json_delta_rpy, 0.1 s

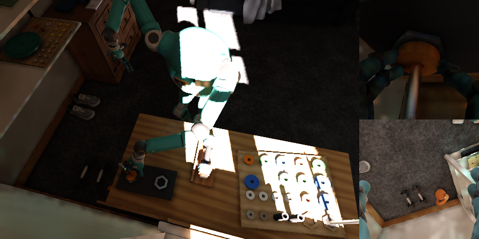R 225 -435 190, -1 -1 -100, 0 100 -1, 126, tips 0 -75 146, 12 74 147, -12 74 147. L 727 43 52, 49 -10 -86, 2 99 -11, 44, tips 0 31 145, 12 -33 146, -12 -28 146. Base. Camera 775 450 1181, -37 -30 -88, -56 83 -4

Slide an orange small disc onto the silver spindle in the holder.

{"left": {"position": {"x": 0.0, "y": 0.0, "z": -0.7}, "grip": 0.23, "thumb": {"thumb_x": 0.0, "thumb_y": 6.8, "thumb_z": 2.6}, "index": {"index_x": 0.0, "index_y": -7.2, "index_z": 2.9}, "middle": {"middle_x": 0.0, "middle_y": -5.2, "middle_z": 1.8}}}
